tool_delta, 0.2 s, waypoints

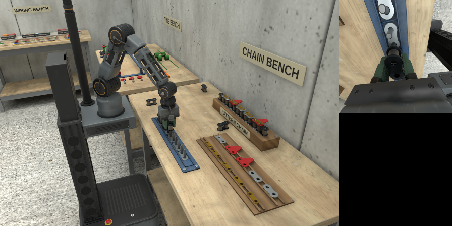R -28 697 1169, 0 100 0, -95 0 -32, 32. Base. Camera 770, -2 47 88, 100 4 0

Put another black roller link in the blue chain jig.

R500500512500500500489 B500500500
